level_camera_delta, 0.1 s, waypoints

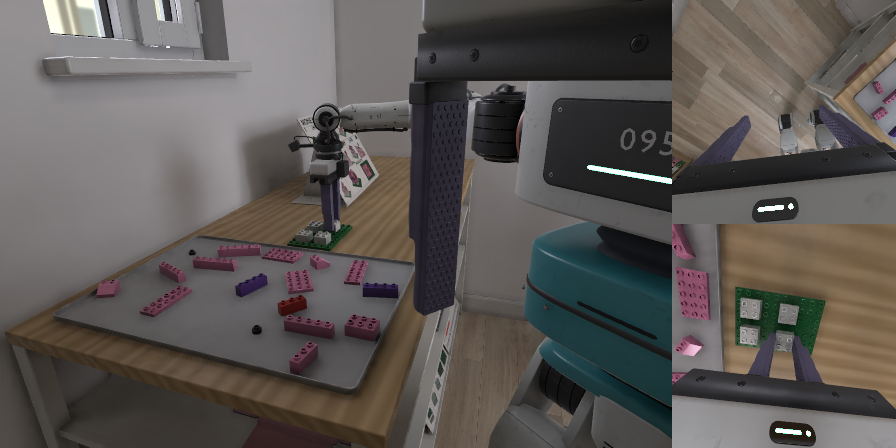R -22 352 987, 1 100 0, 36 -1 93, 30. L 88 122 159, 0 100 0, -48 0 88, 128. Base. Camera 386, -1 34 94, 100 3 0

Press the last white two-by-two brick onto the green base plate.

R500511500500499501471 L501500499 B500500500
